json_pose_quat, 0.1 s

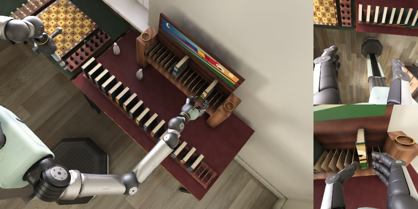R 821 -436 296, 92 -3 -40, -2 -100 1, 32, tips 0 -26 144, 23 24 147, 0 24 147, -23 24 146. L 434 189 507, 0 0 -100, 0 -100 0, 126, tips 0 76 145, 23 -74 147, 0 -74 147, -23 -74 147. Base. Camera 302 -487 1552, 26 16 -95, 67 -74 6
{"right": {"position": [0.821, -0.436, 0.296], "rotation": [0.011, 0.835, -0.007, 0.550], "gripper": 0.032, "thumb": [0.000, -0.026, 0.144], "index": [0.023, 0.024, 0.147], "middle": [0.000, 0.024, 0.147], "ring": [-0.023, 0.024, 0.146]}, "left": {"position": [0.434, 0.189, 0.507], "rotation": [0.000, -1.000, 0.000, 0.001], "gripper": 0.126, "thumb": [0.000, 0.076, 0.145], "index": [0.023, -0.074, 0.147], "middle": [0.000, -0.074, 0.147], "ring": [-0.023, -0.074, 0.147]}, "base": [0.000, 0.000, 0.000]}

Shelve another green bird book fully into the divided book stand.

{"right": {"position": [0.770, -0.457, 0.287], "rotation": [0.010, 0.835, -0.006, 0.550], "index": [0.023, 0.024, 0.146], "middle": [0.000, 0.023, 0.147], "ring": [-0.023, 0.023, 0.146]}, "left": {"rotation": [0.001, -1.000, 0.000, 0.001]}}
